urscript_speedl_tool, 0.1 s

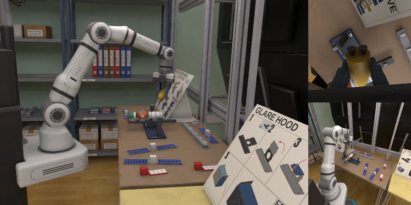R 49 267 1416, -7 100 -1, 96 7 -28, 34. Base. Camera 429, 0 21 98, 100 -2 0

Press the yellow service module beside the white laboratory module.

speedl(in_tool([-0.052, 0.073, -0.016, 0.26, -0.13, 1.18]), a=5)
rq_move(253)
set_base([0.000, 0.000, 0.00])
